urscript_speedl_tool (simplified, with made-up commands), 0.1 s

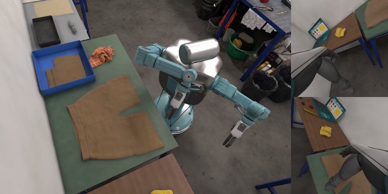R 238 916 501, 0 100 0, -57 0 -82, 96, tips 15 -12 123, 21 106 124, 4 106 125. L 574 1003 387, 0 100 0, 58 0 82, 96, tips 15 12 123, 21 -106 124, 4 -106 125. Base. Camera 1977, 7 84 53, 100 -8 0

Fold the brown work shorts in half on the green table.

right: speedl(in_tool([0.000, 0.000, 0.000, 0.00, 0.00, 0.00]), a=5)
right: rq_move(0)
right: set_thumb([0.000, 0.000, 0.000])
right: set_index([0.000, 0.000, 0.000])
right: set_middle([0.000, 0.000, 0.000])
left: speedl(in_tool([0.000, 0.000, 0.000, 0.00, 0.00, 0.00]), a=5)
left: rq_move(0)
left: set_thumb([0.000, 0.000, 0.000])
left: set_index([0.000, 0.000, 0.000])
left: set_middle([0.000, 0.000, 0.000])
set_base([0.256, 0.093, 0.01])
